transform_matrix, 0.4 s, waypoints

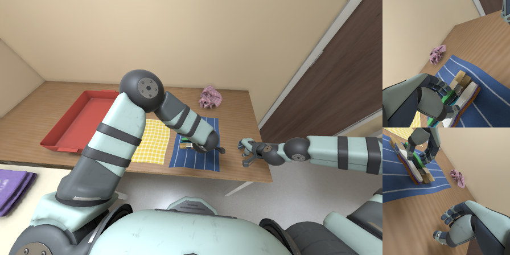R 410 -220 59, 0 0 -100, 96 27 0, 26, tips 13 20 105, 17 59 106, 3 59 105, -11 59 102. L 446 -28 59, 3 0 -100, -100 0 -3, 33, tips 12 -17 105, 18 -62 105, 3 -62 105, -11 -63 102. Base. Head 5 55. Camera 126 4 641, 57 5 -82, 9 -100 0
right matrix: -0.267 0.964 0.001 0.410 0.964 0.267 0.004 -0.220 0.004 0.003 -1.000 0.059; gripper: 0.026; thumb: 0.013 0.020 0.105; index: 0.017 0.059 0.106; middle: 0.003 0.059 0.105; ring: -0.011 0.059 0.102
left matrix: -0.005 -0.999 0.033 0.446 -1.000 0.005 -0.001 -0.028 0.001 -0.033 -0.999 0.059; gripper: 0.033; thumb: 0.012 -0.017 0.105; index: 0.018 -0.062 0.105; middle: 0.003 -0.062 0.105; ring: -0.011 -0.063 0.102
base: 0.000 0.000 0.000
head: 0.088 0.961

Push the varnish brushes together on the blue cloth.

right gripper: 0.027; index: 0.018 0.059 0.105; ring: -0.010 0.058 0.102
left matrix: 0.012 -0.997 0.080 0.451 -1.000 -0.012 -0.003 -0.024 0.004 -0.080 -0.997 0.060; gripper: 0.067; thumb: 0.012 0.002 0.105; index: 0.018 -0.080 0.105; middle: 0.003 -0.080 0.105; ring: -0.011 -0.081 0.102
